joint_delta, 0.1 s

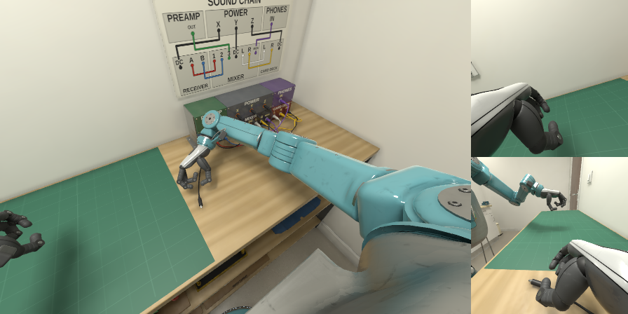R joints 68 21 -57 47 110 -94 -42, 488 -119 44, -66 18 -73, 25 97 0, 12, tips 18 28 106, 17 66 108, 6 43 74. L joints 31 54 -31 130 17 -69 78, 525 242 119, 38 -28 -88, -90 -32 -29, 12, tips 17 -28 107, 17 -66 108, 6 -44 74. Torso joints 272. Base. Head -33 45. Camera 150 -44 510, 59 -39 -71, -55 -84 0

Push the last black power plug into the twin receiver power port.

R496498499499497504500501t500500500i500500500m500500500 L500500500500500500500499t499500500i500500500m500500500 E499500
